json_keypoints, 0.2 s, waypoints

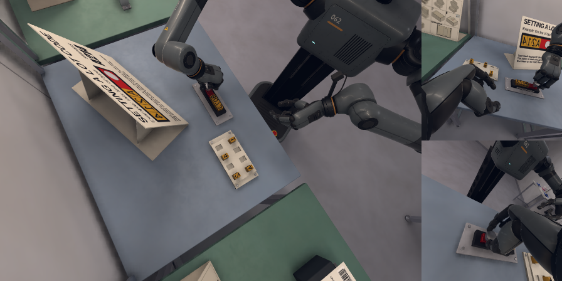R 510 -306 60, 0 -1 -100, -76 65 -1, 8, tips 12 30 123, 25 62 124, 6 45 63, -14 43 57. L 466 -46 122, -11 -72 -68, -99 1 14, 17, tips 16 -23 123, 26 -70 125, 6 -44 75, -13 -40 66. Base. Camera 879 -117 715, -29 -8 -95, -58 80 11
{"right": {"points": [509.2, -304.5, 180.2, 520.3, -314.7, 60.3, 499.2, -296.6, 60.0], "thumb": [12.1, 29.5, 122.6], "index": [24.9, 62.4, 124.1], "middle": [5.6, 45.2, 63.1], "ring": [-13.5, 42.8, 56.8]}, "left": {"points": [479.3, 40.9, 203.5, 448.3, -45.7, 124.3, 484.7, -46.1, 119.0], "thumb": [16.3, -23.4, 123.3], "index": [25.6, -69.7, 125.0], "middle": [5.6, -43.6, 74.5], "ring": [-13.1, -40.1, 66.4]}, "base": [0.0, 0.0, 0.000]}

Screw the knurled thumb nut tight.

{"right": {"points": [512.0, -299.8, 181.0, 520.3, -307.3, 61.1, 506.0, -293.2, 60.9], "thumb": [27.3, 66.7, 105.6], "index": [22.0, 28.5, 105.3], "middle": [5.6, 45.3, 63.1], "ring": [-13.5, 42.9, 56.8]}, "left": {"points": [480.3, 42.8, 202.9, 449.1, -44.0, 123.9, 485.6, -44.3, 118.6], "thumb": [16.4, -23.3, 123.4], "index": [25.5, -69.7, 125.0], "middle": [5.6, -43.8, 74.2], "ring": [-13.2, -40.2, 66.1]}, "base": [0.2, 0.0, 0.000]}
